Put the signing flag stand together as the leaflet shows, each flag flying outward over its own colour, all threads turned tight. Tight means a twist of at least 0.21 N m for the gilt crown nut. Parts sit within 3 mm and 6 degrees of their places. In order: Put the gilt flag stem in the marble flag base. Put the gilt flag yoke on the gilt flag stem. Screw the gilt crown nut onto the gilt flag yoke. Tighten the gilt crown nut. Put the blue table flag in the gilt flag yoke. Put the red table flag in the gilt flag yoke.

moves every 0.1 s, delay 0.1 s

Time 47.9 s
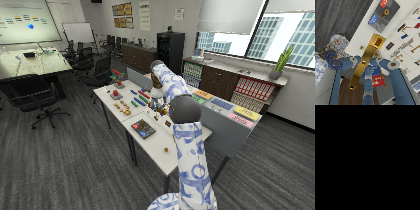C536 R495614399499600500570500571018t500474647i513507644m493507645e517558319

B528551499
B530554499
B531556500
B531557500
B531556500
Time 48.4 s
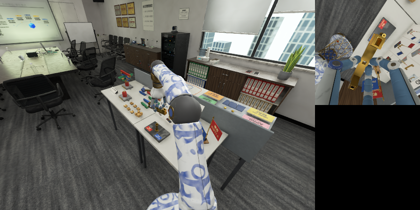C536 R495614399499600500570500571018t500474647i513507644m493507645e518558318

B529552500
B526547500
B522541499
B518533500
B514524500
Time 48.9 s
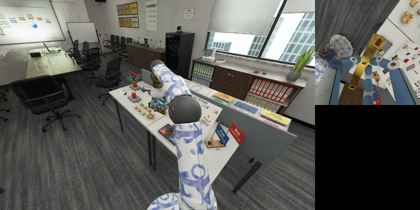C536 R495615399500600500570500571018t500474647i513507644m493507645e517558319

B509514500
B503506500
hold
hold
hold
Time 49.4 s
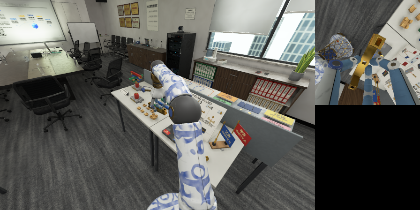C536 R495614399500600500570500571018t500474647i513507644m493507645e514558320

R501501501
R506506503
R512514506500501500500
R518523510500502501500
R522529512500502501500
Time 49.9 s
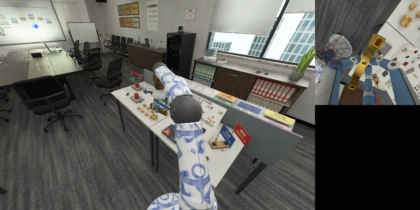C536 R499619401499600500571500570018t500474647i513507644m493507645e516558320

R525532514500502501500
R526533514500503502500i501495499m501488496
R528534515500503502500
R528534515500503501500
R527534515500503501500
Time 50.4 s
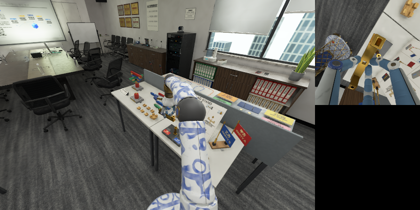C536 R513638408496600499575503566018t500474647i513506644m492507645e522564327

R526534514500504502500
R527534514500504502500
R526534514500503501500
R524531513500502501500
R520528511
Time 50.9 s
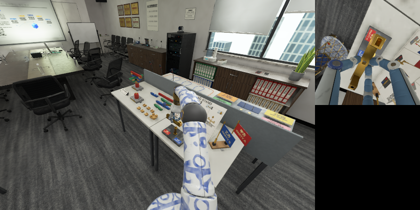C536 R527657416494600499579506561018t500474647i513506644m492507645e528576336

R514524507501501500500
R506518504
R502508501
R500502500500500500500
hold
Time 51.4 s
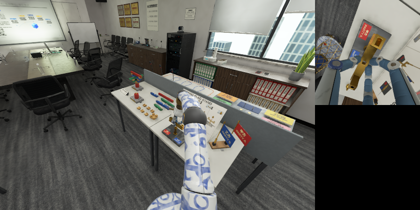C536 R533667419493600499580506560018t500474647i513506644m492507645e532584340

hold
R500499500
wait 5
R501502501
R502506502500499501500
R502507502
R501507501
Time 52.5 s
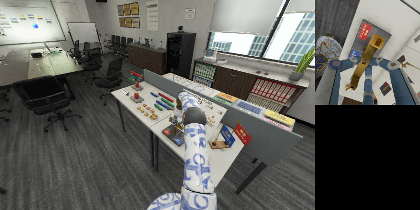C536 R533668419493600499579506561018t500474647i513506644m492507645e532585341

R500507500
R500507500
R500506500
R500505499
R500504499
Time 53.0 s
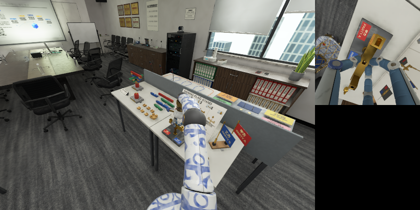C536 R533672420492600499579507561018t500474647i513506644m492507645e532587341

R500503500
R500503500
R500502500500499500500
R500502500499498500500
R499503500499497500500
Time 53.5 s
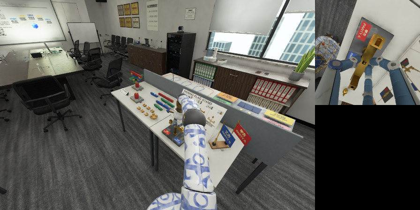C536 R533674420492600500579506561018t500474647i513506644m492507645e532588342

R499504500500497500500
R499503500500497500500
R499502500
hold
hold
